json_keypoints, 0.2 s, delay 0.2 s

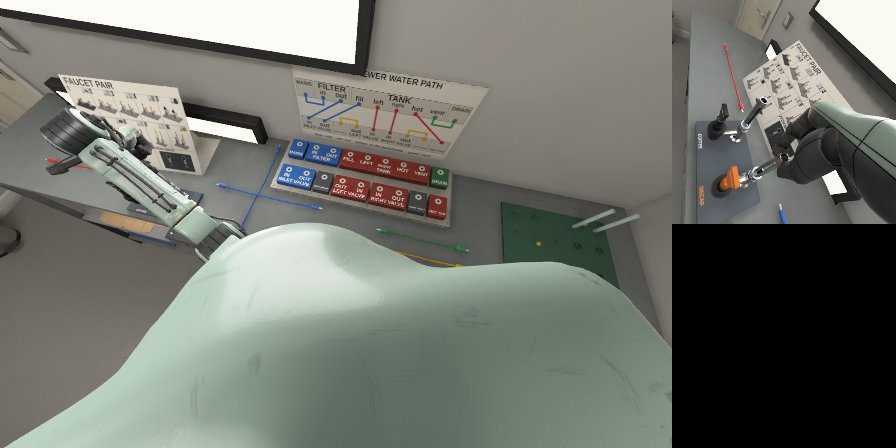R 687 373 1093, 3 -2 -100, 98 20 2, 0, tips 10 42 149, 31 67 151, 8 54 84, -14 50 75. Base. Camera 86 -20 1641, 38 -14 -91, -34 -94 0
{"arm": {"points": [684.0, 375.5, 1212.6, 677.5, 370.6, 1092.4, 697.1, 374.6, 1092.9], "thumb": [10.2, 42.3, 149.3], "index": [31.0, 66.8, 150.8], "middle": [8.0, 54.0, 84.4], "ring": [-13.5, 50.3, 74.7]}, "base": [0.0, 0.0, 0.000]}

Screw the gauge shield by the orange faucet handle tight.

{"arm": {"points": [684.1, 375.5, 1212.4, 677.6, 370.6, 1092.3, 697.2, 374.6, 1092.7], "thumb": [23.9, 46.5, 146.9], "index": [23.8, 63.4, 148.3], "middle": [8.0, 54.0, 83.6], "ring": [-13.5, 50.2, 74.8]}}
